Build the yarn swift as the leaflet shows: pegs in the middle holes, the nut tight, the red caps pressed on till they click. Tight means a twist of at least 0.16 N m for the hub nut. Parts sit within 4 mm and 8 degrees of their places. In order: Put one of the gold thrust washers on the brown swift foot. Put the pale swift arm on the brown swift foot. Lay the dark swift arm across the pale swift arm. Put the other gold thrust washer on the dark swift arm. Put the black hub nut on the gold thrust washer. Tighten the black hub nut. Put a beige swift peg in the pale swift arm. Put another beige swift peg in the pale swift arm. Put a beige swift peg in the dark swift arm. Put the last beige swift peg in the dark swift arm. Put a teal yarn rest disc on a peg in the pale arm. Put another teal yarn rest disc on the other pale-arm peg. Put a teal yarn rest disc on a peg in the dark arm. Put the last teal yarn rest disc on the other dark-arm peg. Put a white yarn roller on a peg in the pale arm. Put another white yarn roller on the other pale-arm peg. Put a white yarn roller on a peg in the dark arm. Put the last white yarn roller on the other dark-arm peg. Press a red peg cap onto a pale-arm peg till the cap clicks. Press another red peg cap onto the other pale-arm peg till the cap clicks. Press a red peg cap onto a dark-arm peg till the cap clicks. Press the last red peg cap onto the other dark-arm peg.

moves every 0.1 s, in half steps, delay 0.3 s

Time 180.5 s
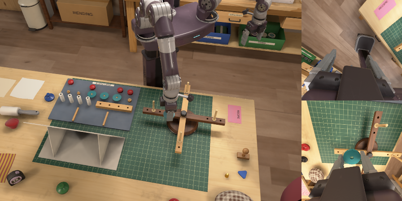C551 R523767437499600501501499600053e510665487 L637751554500600500409500459094e606634574

R510530488498508500500
R502526498
R500514500
R498506502
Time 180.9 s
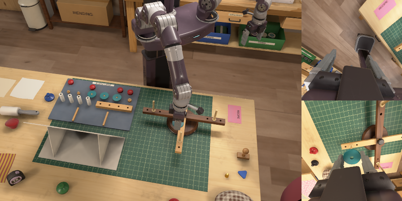C551 R529769429500600501518499598053e513672484 L638751554500600500409500459094e606634574

hold
hold
hold
R502502500
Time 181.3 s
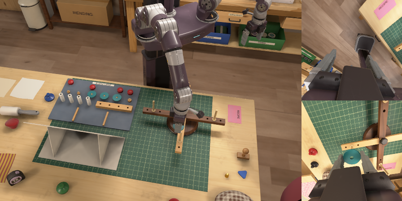C551 R530773429500600500519500598053e514675482 L637751554500600500409500459094e606634574

R506510498
R512522498
R516530496
R518532496
R514532496
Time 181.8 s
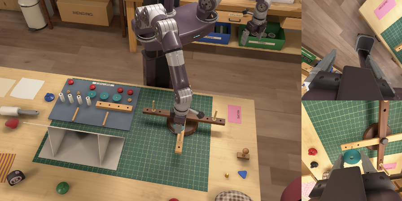C551 R531774428500600500519500598053e514676482 L637751554500600500409500459094e606634574

R508524500
R502516502
R496512504
R492514506
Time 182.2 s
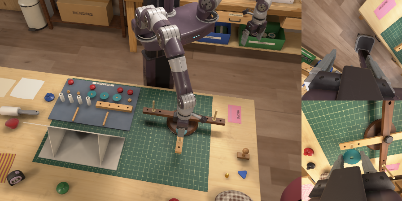C551 R534781427499600500519500598053e517683480 L638751554500600500409500459094e606634574

R494518504
R498520500
R500512500
hold
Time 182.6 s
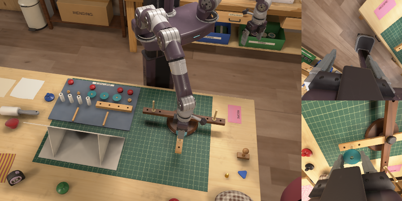C551 R534785427500600500519500598053e517685479 L637751555500600500409500459094e606634574

hold
hold
hold
hold
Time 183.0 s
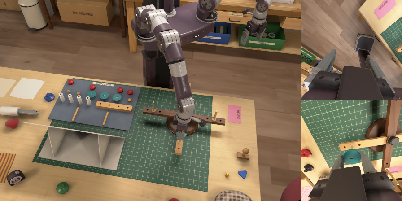C551 R534787427500600500519500598053e517687479 L638751555500600500409500459094e606634574

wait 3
R498496504
R498486504
R496470502
R494456502
R488452506
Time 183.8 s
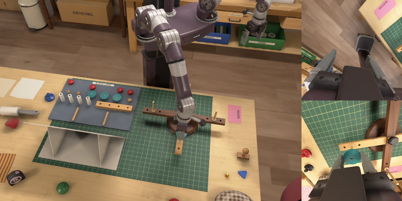C551 R534787427500600500519500598053e517687479 L638751554500600500409500459094e606634574

R482458506
R482466506
R486474504
R490482504
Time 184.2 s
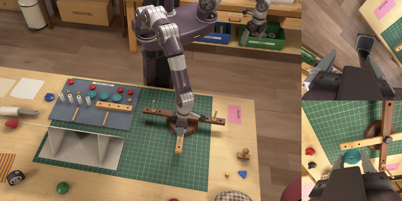C551 R533778428500600500519500598053e516680481 L637751554500600500409500459094e606634574

R494488502
R496494502
hold
hold
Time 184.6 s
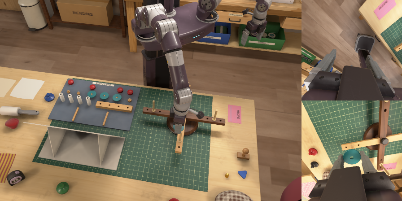C551 R530774428500600500519500598053e514676482 L637751554500600500409500459094e606634574

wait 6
R502504502
R506510500
R512520498
R516528498
R516532500
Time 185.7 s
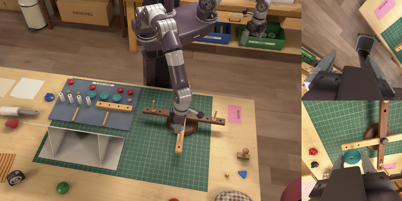C551 R530774428500600500519500598053e514677482 L637751554500600500409500459094e606634574

R514532500
R508524502
R502514502
R494512504
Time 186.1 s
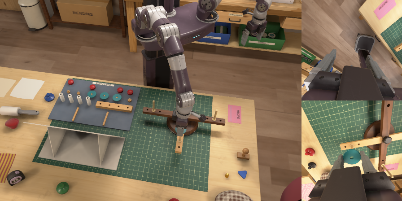C551 R533779428499600500519500598053e516681481 L638751554500600500409500459094e606634574

R492514504
R494518504
R500520502
hold
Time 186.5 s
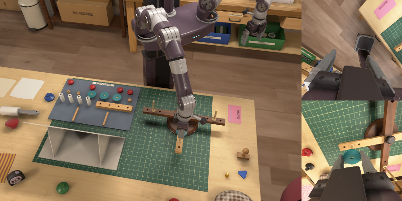C551 R534784428500600500519500598053e517684480 L637751554500600500409500459094e606634574

R500502502
hold
R498498502
hold
